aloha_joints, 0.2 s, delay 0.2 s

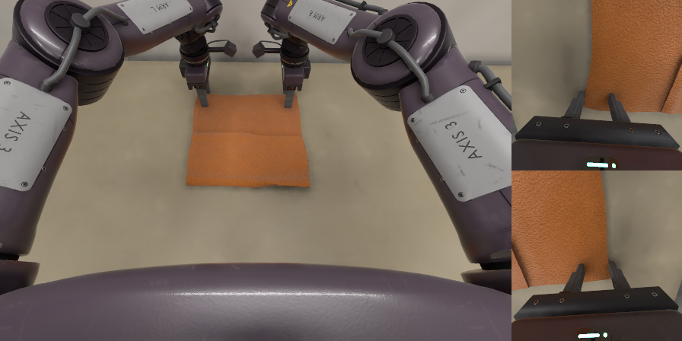R joints 95 -8 -138 29 -66 44 45, 661 -93 216, 0 0 -100, 100 0 0, 45. L joints 96 0 -134 33 -68 39 39, 665 147 216, 0 0 -100, -100 1 0, 44. Torso joints 716. Base. Head 0 60. Camera 125 0 730, 49 0 -87, 0 -100 0
[1.681, 0.001, -2.338, 0.582, -1.178, 0.687, 0.674, 0.40, 1.661, -0.139, -2.411, 0.504, -1.158, 0.769, 0.779, 0.41, 0.716, 0.000, 0.000, 0.000, 0.000, 1.049]

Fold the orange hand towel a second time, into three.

[1.666, -0.008, -2.352, 0.562, -1.169, 0.698, 0.673, 0.40, 1.645, -0.153, -2.440, 0.476, -1.142, 0.793, 0.784, 0.40, 0.716, 0.000, 0.000, 0.000, -0.002, 1.050]
